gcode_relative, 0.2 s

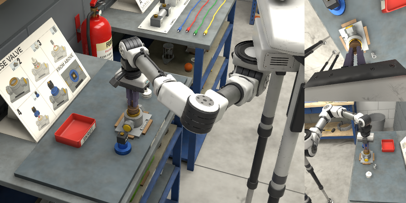R 638 16 1003, 0 0 -100, 92 -40 0, 11. Base. Camera 480 1257 1997, 6 -78 -62, -100 -7 0

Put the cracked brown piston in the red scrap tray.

G91 G1 X18.3 Y6.4 Z16.1 A0.0 B0.0 C0.0 S0.5
